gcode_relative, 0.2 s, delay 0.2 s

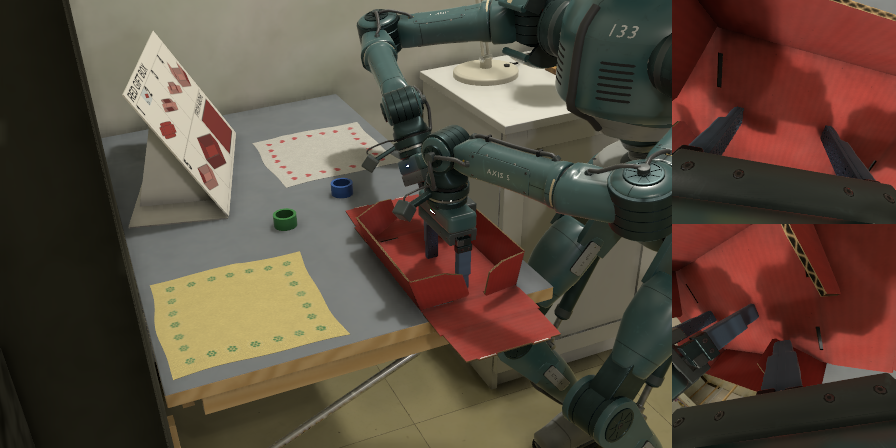R 390 -52 817, -3 51 -86, -16 -85 -50, 0. L 443 49 795, 0 0 -100, -12 -99 0, 96. Base. Camera 1049 950 1488, -36 -79 -49, -89 45 -7

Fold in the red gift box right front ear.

T1 G91 G1 X4.1 Y-9.9 Z-0.6
T2 G91 G1 X0.0 Y0.0 Z0.0 A0.0 B0.0 C0.0 S95.9
